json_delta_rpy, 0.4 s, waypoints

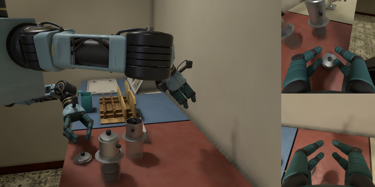R 510 -392 210, 50 -28 -82, -49 -87 0, 21, tips 18 -19 131, 19 18 131, -19 18 131, -19 -19 131. L 214 -135 89, -23 -76 -60, -95 30 -1, 31, tips 19 24 131, 19 -23 131, -19 -24 131, -19 24 131. Base. Camera -188 -780 498, 71 63 -32, 66 -75 0

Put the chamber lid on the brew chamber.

{"right": {"position": {"x": -0.1, "y": 0.3, "z": 0.1}, "grip": 0.18, "index": {"index_x": 0.0, "index_y": -0.1, "index_z": -0.1}, "middle": {"middle_x": 0.0, "middle_y": -0.4, "middle_z": -0.2}, "ring": {"ring_x": 0.0, "ring_y": -1.1, "ring_z": 0.6}}, "left": {"position": {"x": -4.0, "y": 3.2, "z": -0.2}, "rotation": {"roll": 1.7, "pitch": -0.1, "yaw": -2.3}, "grip": 0.29, "thumb": {"thumb_x": 0.0, "thumb_y": -0.1, "thumb_z": 0.1}, "index": {"index_x": 0.0, "index_y": -0.6, "index_z": 0.1}, "middle": {"middle_x": 0.0, "middle_y": -0.4, "middle_z": 0.1}, "ring": {"ring_x": 0.0, "ring_y": 0.5, "ring_z": 0.1}}, "base": {"forward": -0.1, "left": 0.1, "turn_left": 0.0}}
